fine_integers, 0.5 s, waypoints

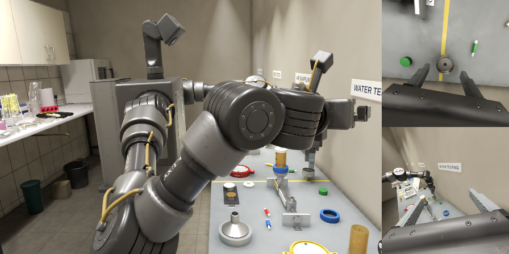R 473 -423 439, 61 78 -12, 79 -61 7, 110. L 682 178 88, 0 0 -100, 17 99 0, 74. Base. Camera 234 -935 541, -7 97 -23, 100 6 -6
47325,-42251,43876,-17830,-9546,-16322,11000,68220,17848,8766,-2631,-31261,-57,7381,0,0,0

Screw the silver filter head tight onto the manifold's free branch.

47332,-42262,43866,-17830,-9548,-16322,11000,68162,17737,4364,-2512,-31341,-41,7381,25,0,-3
